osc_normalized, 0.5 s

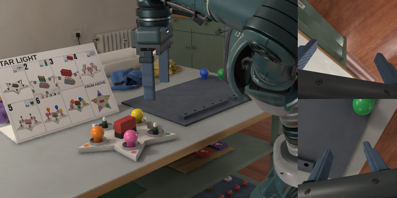R 182 -783 110, 0 1 -100, -3 -100 -1, 58. L 268 318 329, 0 0 -100, 0 100 0, 110. Base. Camera 71 1070 562, 26 -91 -32, -96 -26 -5

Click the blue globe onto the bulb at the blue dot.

[-0.020, -0.038, 0.001, 0.000, 0.000, 0.000, -0.06, 0.000, 0.000, 0.000, 0.000, 0.000, 0.000, -1.00, 0.000, 0.000, 0.000]
